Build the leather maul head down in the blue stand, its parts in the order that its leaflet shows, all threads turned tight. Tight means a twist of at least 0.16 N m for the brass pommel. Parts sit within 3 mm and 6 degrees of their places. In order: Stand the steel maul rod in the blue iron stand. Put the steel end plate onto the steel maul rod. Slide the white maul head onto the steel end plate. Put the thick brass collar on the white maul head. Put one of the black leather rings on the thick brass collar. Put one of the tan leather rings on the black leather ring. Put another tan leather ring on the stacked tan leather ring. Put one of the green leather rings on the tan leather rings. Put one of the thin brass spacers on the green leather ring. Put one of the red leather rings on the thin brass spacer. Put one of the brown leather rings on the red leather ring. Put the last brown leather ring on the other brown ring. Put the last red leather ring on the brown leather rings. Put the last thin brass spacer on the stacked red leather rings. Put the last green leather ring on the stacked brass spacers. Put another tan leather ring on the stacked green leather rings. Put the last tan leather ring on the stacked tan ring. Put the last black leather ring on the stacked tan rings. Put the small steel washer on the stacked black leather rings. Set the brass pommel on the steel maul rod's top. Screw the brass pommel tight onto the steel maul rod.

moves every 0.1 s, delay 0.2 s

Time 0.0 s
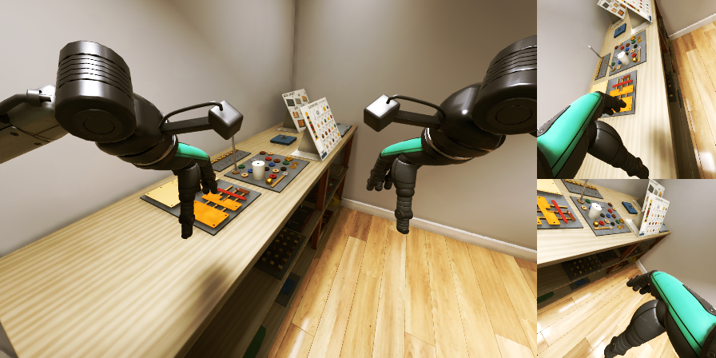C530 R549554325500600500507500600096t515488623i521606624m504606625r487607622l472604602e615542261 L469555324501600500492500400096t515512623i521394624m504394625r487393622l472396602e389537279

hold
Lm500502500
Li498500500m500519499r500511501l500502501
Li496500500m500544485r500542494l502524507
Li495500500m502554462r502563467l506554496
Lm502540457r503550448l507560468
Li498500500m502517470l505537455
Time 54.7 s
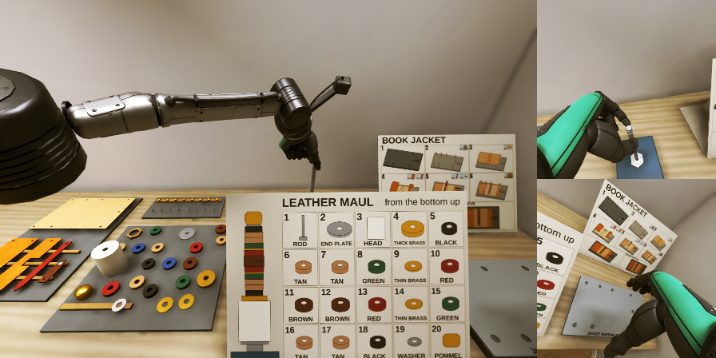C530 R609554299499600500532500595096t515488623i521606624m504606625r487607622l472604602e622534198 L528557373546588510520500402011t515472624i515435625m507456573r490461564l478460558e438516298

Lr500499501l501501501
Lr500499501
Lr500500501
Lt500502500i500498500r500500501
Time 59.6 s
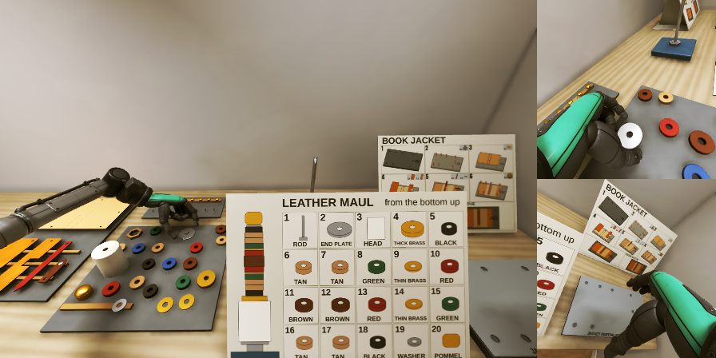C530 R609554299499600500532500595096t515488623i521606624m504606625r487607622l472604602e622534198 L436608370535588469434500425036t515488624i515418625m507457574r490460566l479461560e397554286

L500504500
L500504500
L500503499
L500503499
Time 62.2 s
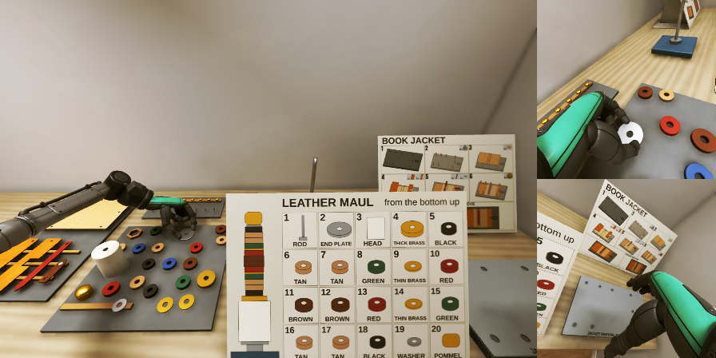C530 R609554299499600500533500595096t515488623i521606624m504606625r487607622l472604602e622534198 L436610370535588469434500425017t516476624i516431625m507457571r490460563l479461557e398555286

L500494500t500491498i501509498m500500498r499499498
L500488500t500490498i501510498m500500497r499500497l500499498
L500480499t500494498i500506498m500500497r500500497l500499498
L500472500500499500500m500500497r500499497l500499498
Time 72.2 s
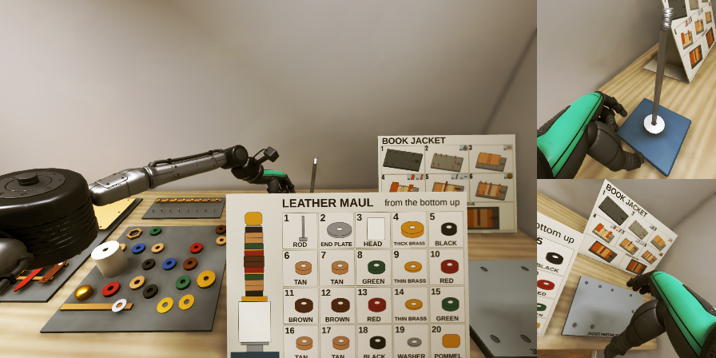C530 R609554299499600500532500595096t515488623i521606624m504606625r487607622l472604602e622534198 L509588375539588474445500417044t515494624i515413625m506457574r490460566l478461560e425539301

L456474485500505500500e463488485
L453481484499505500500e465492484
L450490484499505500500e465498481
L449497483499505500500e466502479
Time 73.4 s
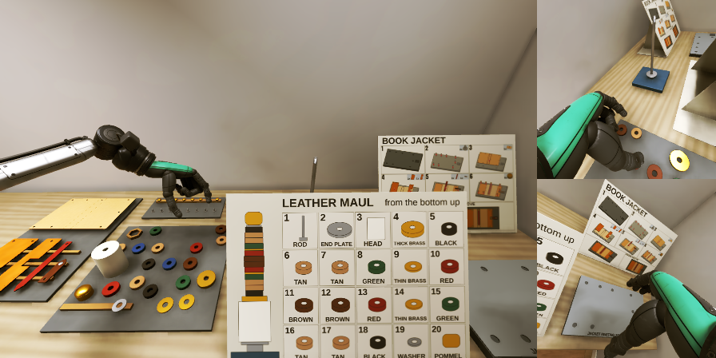C530 R609554299499600500532500595096t515488623i521606624m504606625r487607622l472604602e622534198 L446578355534588467430500429044t515494624i515413625m506457574r490460566l478461560e386538276

L449504483500504500500
L449505484500503500500
L450508484499504500500
L451511484499504501500
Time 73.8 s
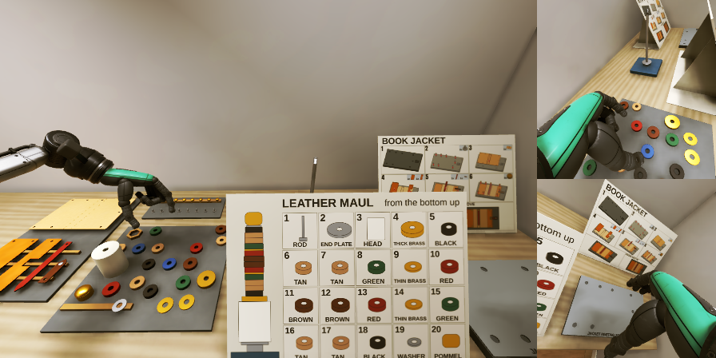C530 R609554299499600500532500595096t515488623i521606624m504606625r487607622l472604602e622534198 L427579349532588466426501433044t515494624i515413625m506457574r490460566l478461560e381540270

L455515485500504501500
L461519487500503500500e497502495
L471521490499502500500
L482519494
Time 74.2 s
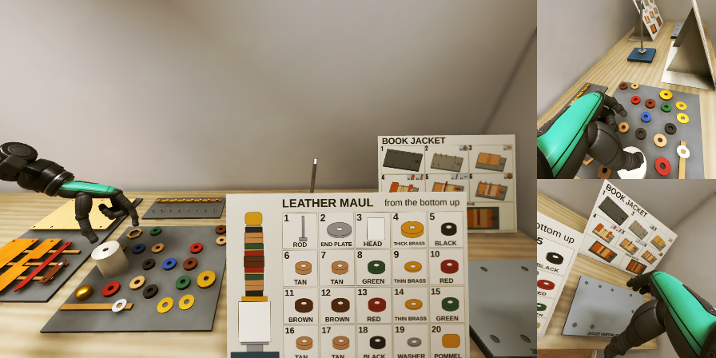C530 R609554299499600500532500595096t515488623i521606624m504606625r487607622l472604602e622534198 L405586342530588464422501437044t515494624i515413625m506457574r490460566l478461560e378542264

L492512497
L498504499
hold
hold
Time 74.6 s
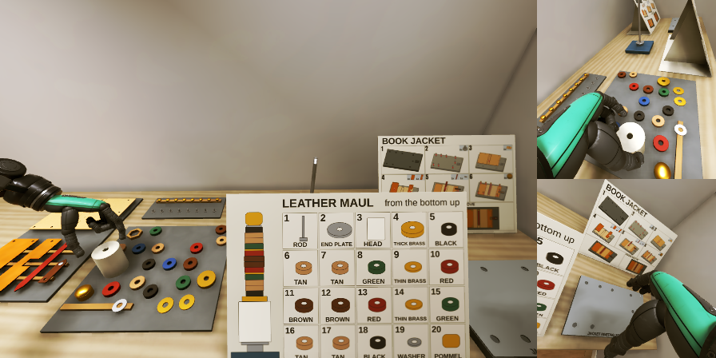C530 R609554299499600500533500595096t515488623i521606624m504606625r487607622l472604602e622534198 L400592340530588463422500438044t515494624i515413625m506457574r490460566l478461560e378543264

L500501500
L499503500
L499507500
L500511500
L500512500
L500511500
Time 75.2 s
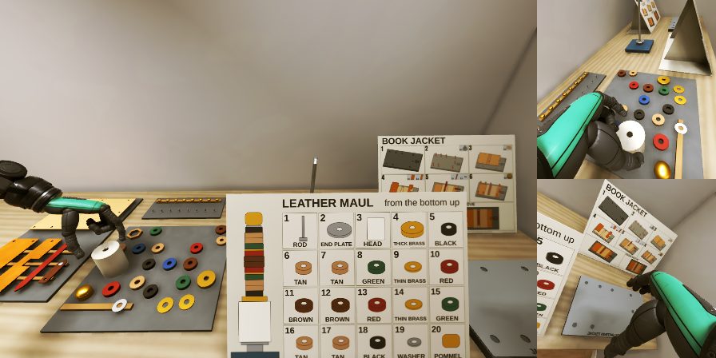C530 R609554299499600500533500595096t515488623i521606624m504606625r487607622l472604602e622534198 L400594340529588463422500438044t515494624i515413625m506457574r490460566l478461560e378544264

L500507500
hold
hold
hold
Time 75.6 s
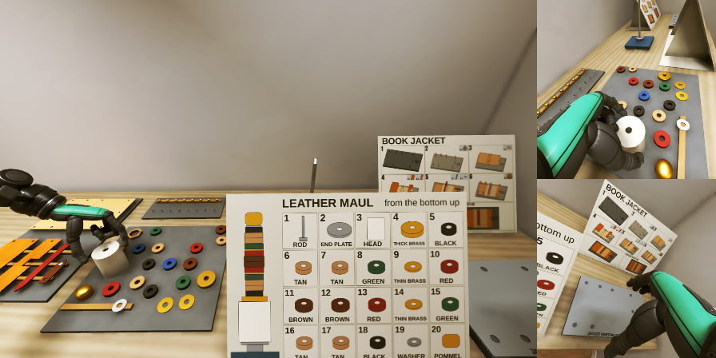C530 R609554299499600500532500595096t515488623i521606624m504606625r487607622l472604602e622534198 L400598341529588463422500438044t515494624i515413625m506457574r490460566l478461560e378545265

Lt500495500i500505500
hold
Lt500495500i500505500
Lt500496500i500505500
Lt500496500i500505500
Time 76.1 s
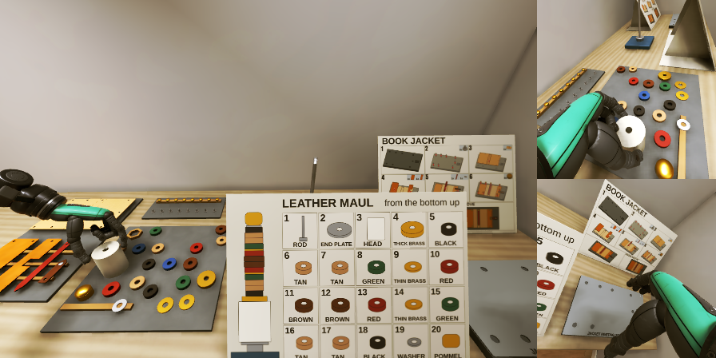C530 R609554299499600500532500595096t515488623i521606624m504606625r487607622l472604602e622534198 L400598341529588463422500437037t515489624i515418625m506457574r490460566l478461560e378545265

Li499500500
Lt500500501i500501500
Lt501493499i501509499m500500499r500500499l500500499
Lt501485498i502517498m500500497r500500497l501500497
Lt501480496i502521496
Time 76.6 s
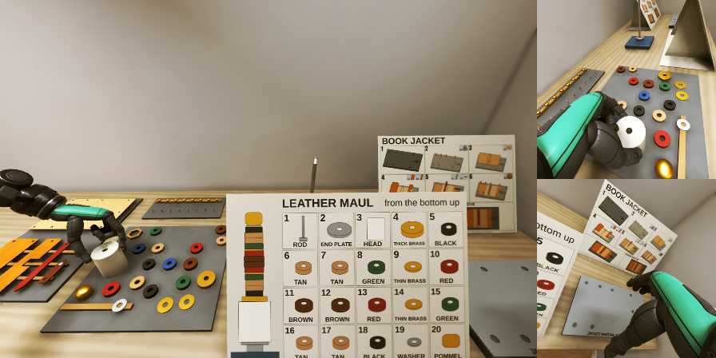C530 R609554299499600500532500595096t515488623i521606624m504606625r487607622l472604602e622534198 L400598341529588463422500437033t515487625i515421625m506457574r490460566l478461560e378545265

L500497499m500500497r500500497l501500497
L500491500t501478496i502521496m500500497r500500497
L500483500500499500500m500500497r500500497l500500498
L500475500500498500500m500500497r500500497l500500498
L507469502500496500500
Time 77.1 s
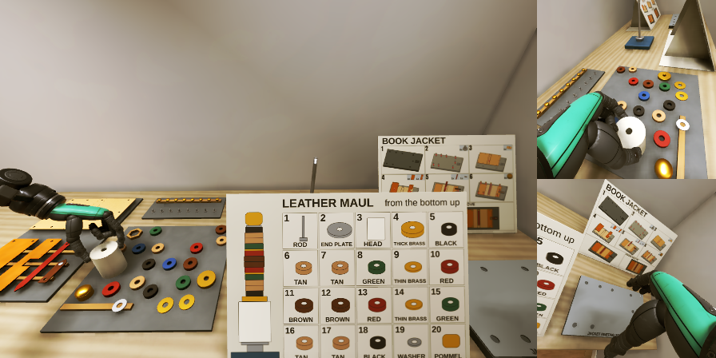C530 R609554299500600500533500595096t515488623i521606624m504606625r487607622l472604602e622534198 L400597340529588463422500437031t515486624i515422625m506456570r490460562l479461556e378544264

L519465506500493500500m500500497r500499497l500499498
L531466509500492500500
L540468512500493500500t503479497m500500497l500499498e500490499
L545472513500495500500
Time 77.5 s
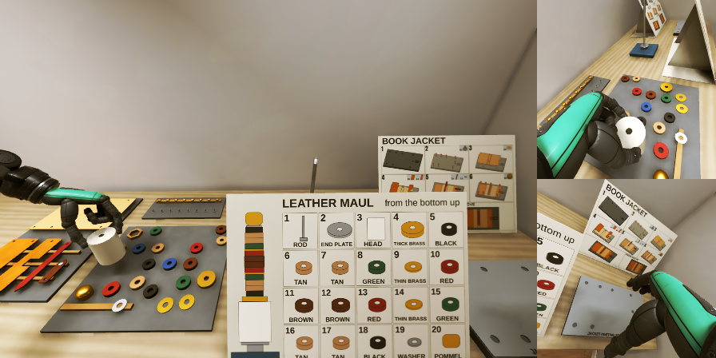C530 R609554299500600500533500595096t515488623i521606624m504606625r487607622l472604602e622534198 L405583342532588465427500432031t514486624i515422625m506456566r491460558l479460553e376541261

L546474514500496499500m500499498r499499499l500499499
L546475514500495499500
L546476514501494500500
L547476514501494500500r500498499
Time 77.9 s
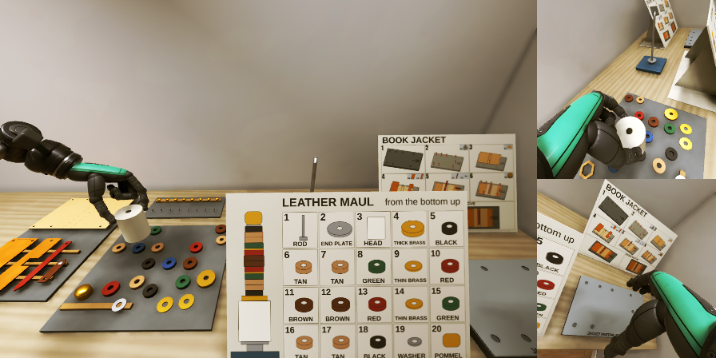C530 R609554299500600500532500595096t515488623i521606624m504606625r487607622l472604602e622534198 L424571347535588467432500426032t515486624i515422625m506456563r490459557l478459552e378537265

L547477514500494500500e512487517
L547477514500494500500
L547476514501494500500
L547477513501494500500
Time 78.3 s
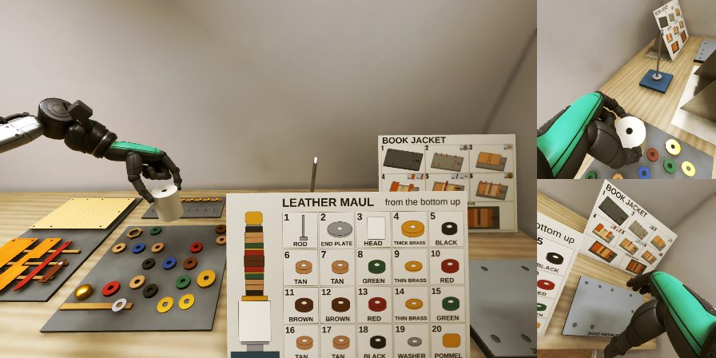C530 R609554299500600500532500595096t515488623i521606624m504606625r487607622l472604602e622534198 L444562354537588471439499421032t515486624i515422625m506455563r490457556l478458551e384533272

L546476513501494500500
L546477513500494500500e522484520
L547476514500494499500e525483520
L547476514501494500500e528483519
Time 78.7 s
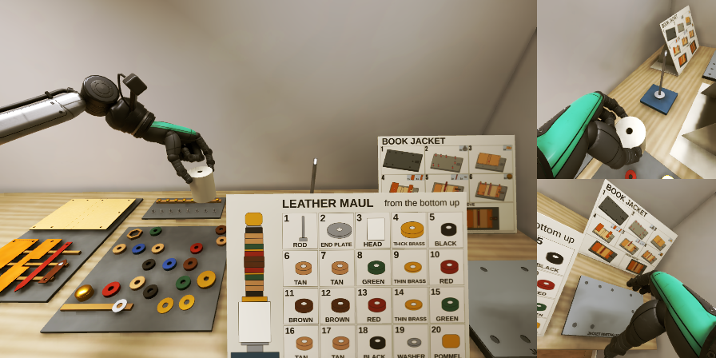C530 R609554299500600500533500595096t515488623i521606624m504606625r487607622l472604602e622534198 L462553358539588474445500416032t515486624i515422625m506455563r490457556l478458551e390530279

L547477514501495500500e531484519
L546478514500496500500e535483518
L547477514500496500500
L547478513501495500500
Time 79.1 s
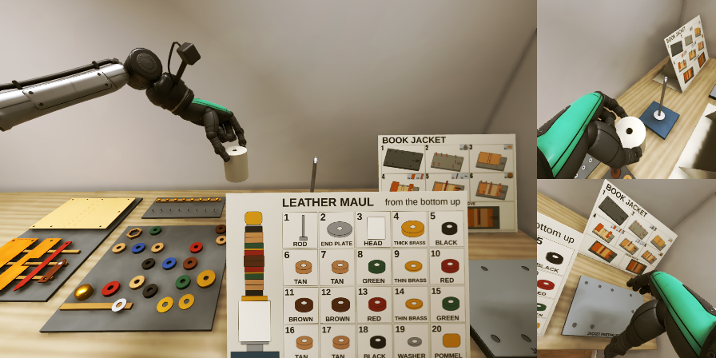C530 R609554299500600500533500595096t515488623i521606624m504606625r487607622l472604602e622534198 L482544364541588477452500412032t515486624i515422625m506455563r490457556l478458551e402522287

L548479513501494500500
L546482513501493500500
L544488512501494500500e544489508
L537496511501496500500e538494505
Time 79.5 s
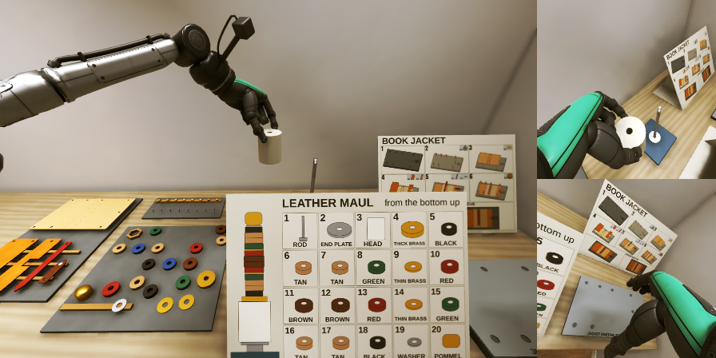C530 R609554299500600500533500595096t515488623i521606624m504606625r487607622l472604602e622534198 L504534371543588480459499409032t515486624i515422625m506455563r490457556l478458551e424515295

L527504508
L515507505
L506504502
hold
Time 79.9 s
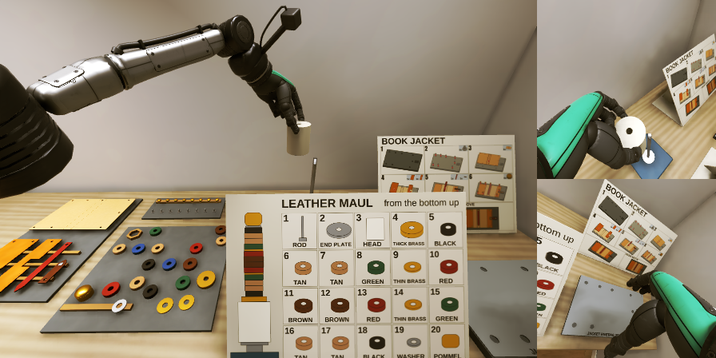C530 R609554299499600500533500595096t515488623i521606624m504606625r487607622l472604602e622534198 L518533375543588483463500407032t516486624i515422625m506455563r490457556l478458551e436514297

hold
hold
hold
L503499499
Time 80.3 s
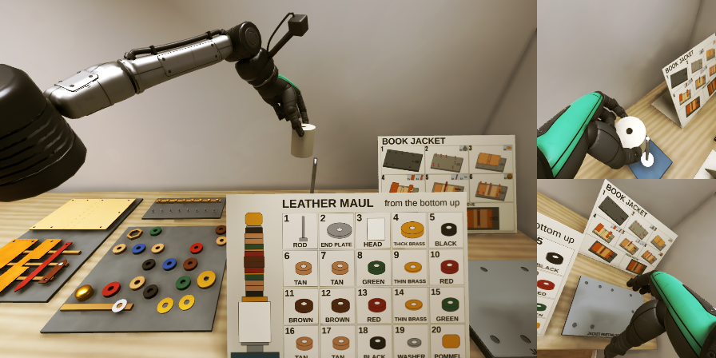C530 R609554299499600500533500595096t515488623i521606624m504606625r487607622l472604602e622534198 L520535375543588483463500407032t516486624i515422625m506455563r490457556l478458551e437515298

L507499497
L511500496
L513500495
L513501495
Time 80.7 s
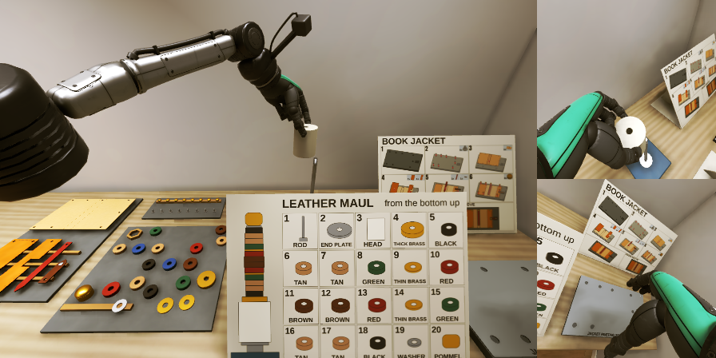C530 R609554299499600500533500595096t515488623i521606624m504606625r487607622l472604602e622534198 L522535375543588483463500407032t516486624i515422625m506455563r490457556l478458551e439515298

L511500496
L508500497
L507500497
hold
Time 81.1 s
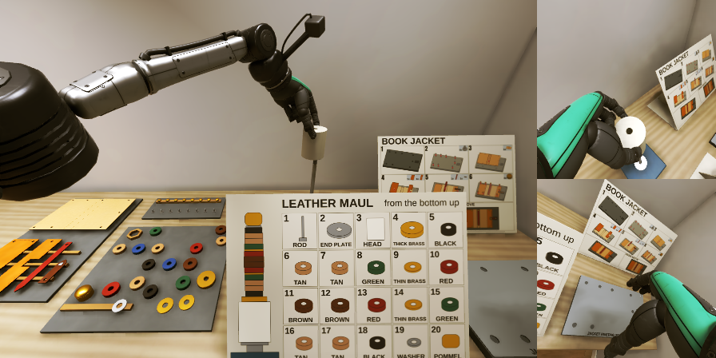C530 R609554299499600500533500595096t515488623i521606624m504606625r487607622l472604602e622534198 L527535373543588483463500407032t516486624i515422625m506455563r490457556l478458551e441514298

hold
hold
hold
hold
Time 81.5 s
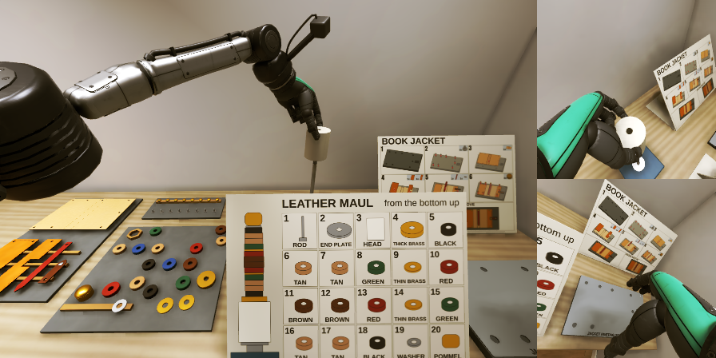C530 R609554299499600500533500595096t515488623i521606624m504606625r487607622l472604602e622534198 L528536373543588483463500407032t516486624i515422625m506455563r490457556l478458551e442515298

hold
L499498499
hold
hold
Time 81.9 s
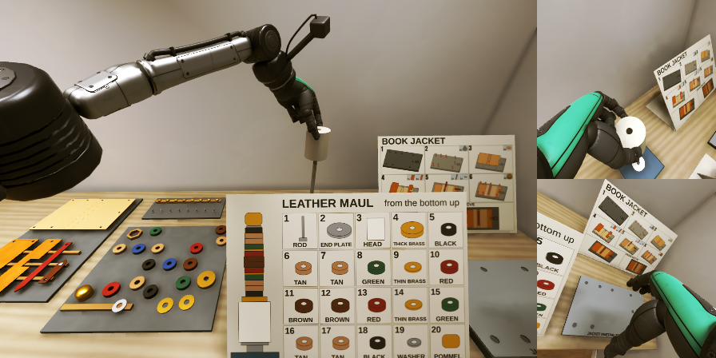C530 R609554299499600500532500595096t515488623i521606624m504606625r487607622l472604602e622534198 L528536373543588483463500407032t516486624i515422625m506455563r490457556l478458551e442515298

Lt501479496
hold
L500500500
L501502500
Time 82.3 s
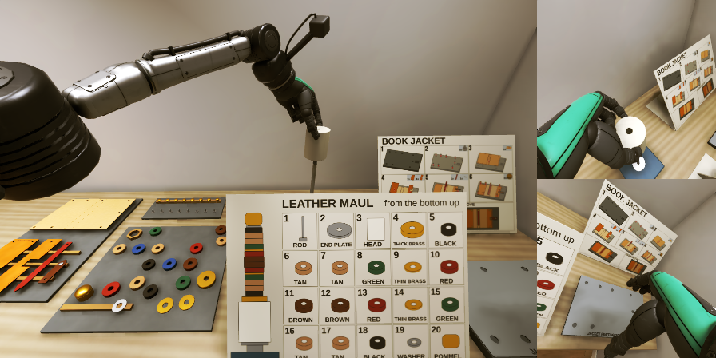C530 R609554299499600500533500595096t515488623i521606624m504606625r487607622l472604602e622534198 L528535373543588483463500407032t515486624i515422625m506455563r490457556l478458551e441514298

L501504500500500499500
L500505499
L499505500
L500505500
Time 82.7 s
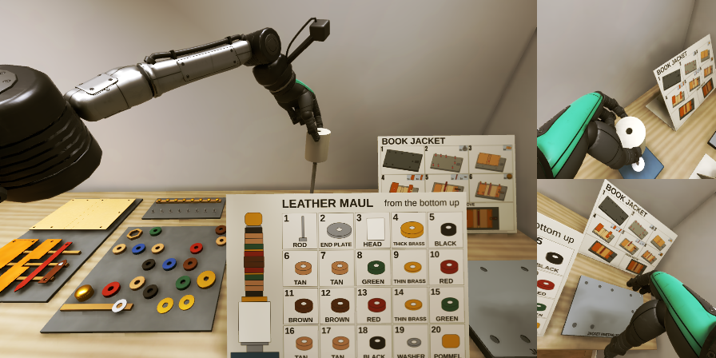C530 R609554299499600500533500595096t515488623i521606624m504606625r487607622l472604602e622534198 L528537373544588483463500407032t515486624i515422625m506455563r490457556l478458551e441515298

L500505499
L500504499
hold
hold
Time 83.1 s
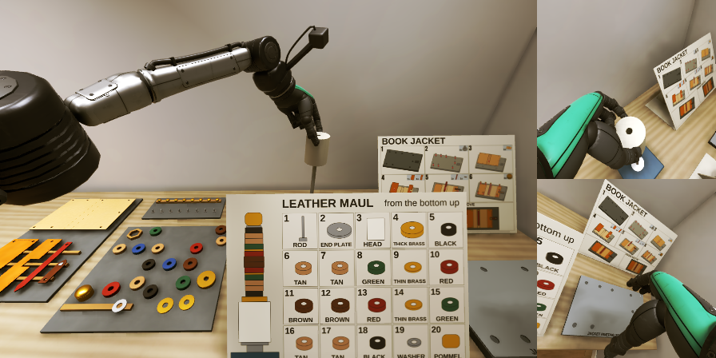C530 R609554299499600500533500595096t515488623i521606624m504606625r487607622l472604602e622534198 L529540372544588483463500407032t515486624i515422625m506455563r490457556l478458551e440516298

hold
L499513500e496501500
L499529500
L499545499
L501548500
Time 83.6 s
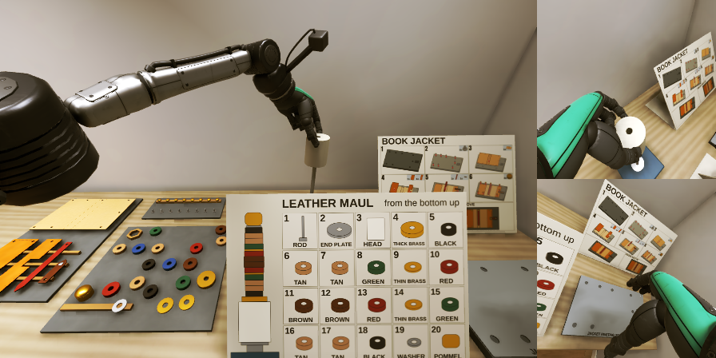C530 R609554299499600500532500595096t515488623i521606624m504606625r487607622l472604602e622534198 L528542373545588483463501407031t517485624i515422625m506455563r490457556l478458551e438517299

L499548500
L500546499e495517504
L499546499e497515503
L500546499e498518503
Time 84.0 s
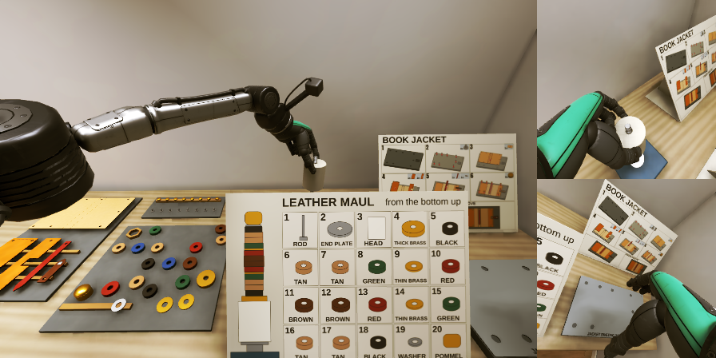C530 R609554299499600500532500595096t515488623i521606624m504606625r487607622l472604602e622534198 L528560372544588483463500407031t515485624i515422625m506455563r490457556l478458551e435523300

L499543500e499518503
L499539499e501516503
L500527499e501512502
L500518499e501508501
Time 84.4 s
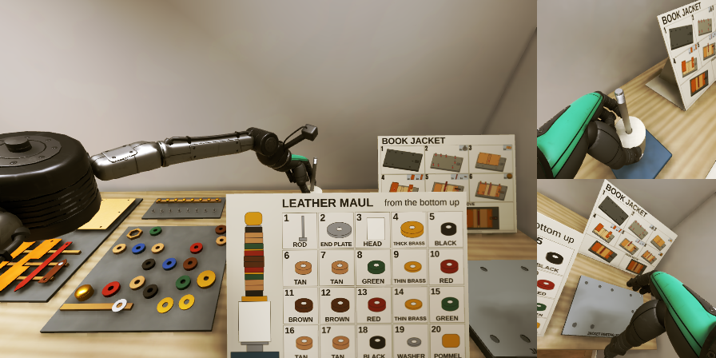C530 R609554299499600500532500595096t515488623i521606624m504606625r487607622l472604602e622534198 L528582373544588483463500407031t515485624i515422625m506455563r490457556l478458551e434532302

L500509499e501505501
L500501500e501500500
hold
hold
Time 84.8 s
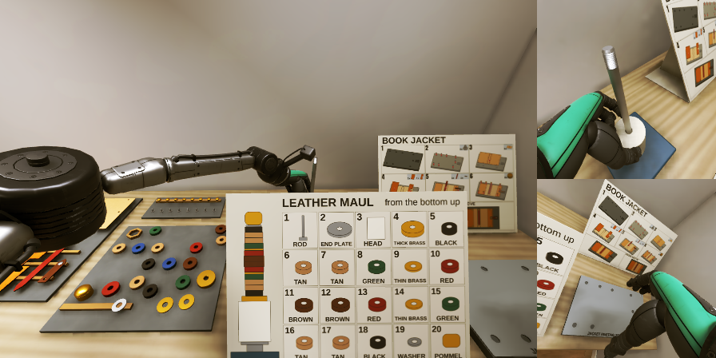C530 R609554299499600500533500595096t515488623i521606624m504606625r487607622l472604602e622534198 L528590372544588483463500407031t515485624i515422625m506455563r490457556l478458551e435535302

Lt501484498i501516497
Lt500495500i500506500
Lt500501500i500499500
Lt500501500
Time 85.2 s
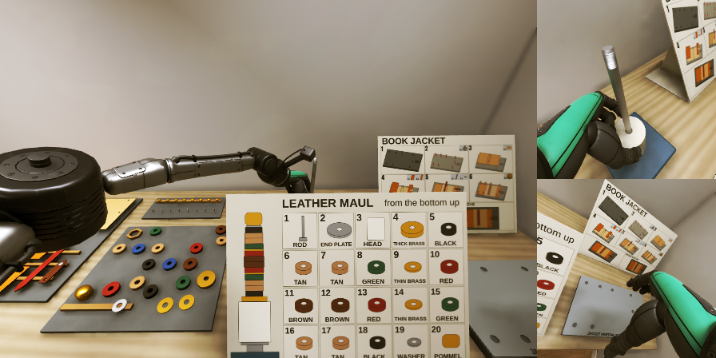C530 R609554299499600500532500595096t515488623i521606624m504606625r487607622l472604602e622534198 L528590373544588483464500407032t515486624i515422625m506455563r490457556l478458551e435535302

Lt501501500i501498500
Lt500502500i500498500
Lt500505500i500494500m500500502r500501501l500501501
Lm500501506r500501502l500502504
Lr500502506l500501503
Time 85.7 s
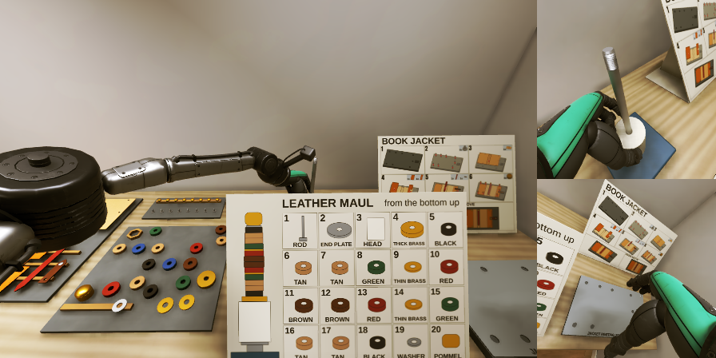C530 R609554299499600500533500595096t515488623i521606624m504606625r487607622l472604602e622534198 L528589373544588483464500407038t515490624i515418626m506455563r490457556l478459552e435535302

Lm500500506r500501504l501502503
Lm500500506r500503504l501501504
Lr500502503
L498499500t500499500r500501503l500499503
